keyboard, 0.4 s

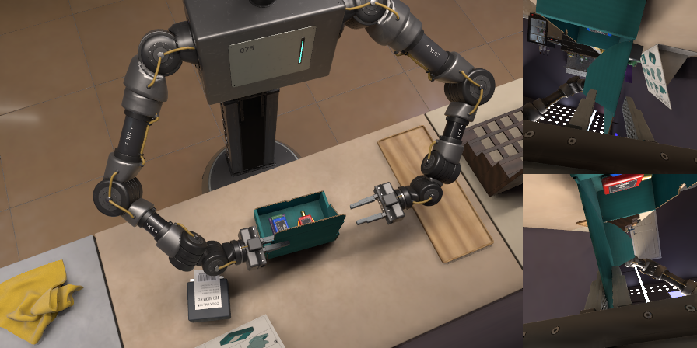R 74 1224 321, 94 17 28, -29 0 96, 9. L 289 1223 401, -94 18 -29, 29 0 -96, 40. Base. Camera 2251, 1 92 40, 100 -1 0

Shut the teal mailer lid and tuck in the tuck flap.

R> a8 f9 w27 k17 l5 x7 L> a11 r39 w23 i2 e4 l9 x32
